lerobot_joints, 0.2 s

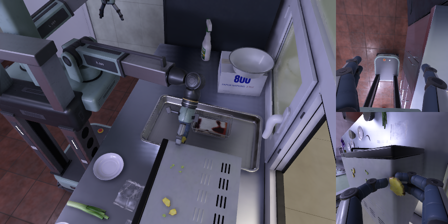R joints 105 97 196 -39 -90 -106, -264 -745 1056, -64 7 -77, 77 0 -64, 13, tips 0 -16 129, 12 14 130, -12 14 130. L joints -26 107 166 0 -108 116, 552 -75 1100, 0 0 -100, 0 -100 0, 126, tips 0 75 145, 12 -74 147, -12 -74 147. Torso joints 658. Camera -733 -853 1776, 64 20 -74, 28 -96 -2
{"right_j1.pos": 104.9, "right_j2.pos": 97.1, "right_j3.pos": 196.1, "right_j4.pos": -39.3, "right_j5.pos": -89.8, "right_j6.pos": -106.1, "right_grip.pos": 10, "right_thumb_x.pos": 0.0, "right_thumb_y.pos": -15.9, "right_thumb_z.pos": 128.5, "right_index_x.pos": 11.5, "right_index_y.pos": 13.6, "right_index_z.pos": 129.9, "right_middle_x.pos": -11.5, "right_middle_y.pos": 14.1, "right_middle_z.pos": 129.8, "left_j1.pos": -25.9, "left_j2.pos": 107.5, "left_j3.pos": 165.9, "left_j4.pos": 0.0, "left_j5.pos": -107.5, "left_j6.pos": 115.8, "left_grip.pos": 100, "left_thumb_x.pos": 0.0, "left_thumb_y.pos": 75.2, "left_thumb_z.pos": 145.4, "left_index_x.pos": 11.5, "left_index_y.pos": -74.1, "left_index_z.pos": 146.5, "left_middle_x.pos": -11.5, "left_middle_y.pos": -74.1, "left_middle_z.pos": 146.5, "t1.pos": 658.1}

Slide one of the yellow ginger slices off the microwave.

{"right_j1.pos": 104.9, "right_j2.pos": 97.2, "right_j3.pos": 195.4, "right_j4.pos": -39.3, "right_j5.pos": -89.9, "right_j6.pos": -106.1, "right_grip.pos": 9, "right_thumb_x.pos": 0.0, "right_thumb_y.pos": -15.0, "right_thumb_z.pos": 128.5, "right_index_x.pos": 11.5, "right_index_y.pos": 13.4, "right_index_z.pos": 129.7, "right_middle_x.pos": -11.5, "right_middle_y.pos": 13.7, "right_middle_z.pos": 129.7, "left_j1.pos": -25.9, "left_j2.pos": 107.5, "left_j3.pos": 165.9, "left_j4.pos": 0.0, "left_j5.pos": -107.5, "left_j6.pos": 115.8, "left_grip.pos": 100, "left_thumb_x.pos": 0.0, "left_thumb_y.pos": 75.2, "left_thumb_z.pos": 145.4, "left_index_x.pos": 11.5, "left_index_y.pos": -74.1, "left_index_z.pos": 146.5, "left_middle_x.pos": -11.5, "left_middle_y.pos": -74.1, "left_middle_z.pos": 146.5, "t1.pos": 658.1}
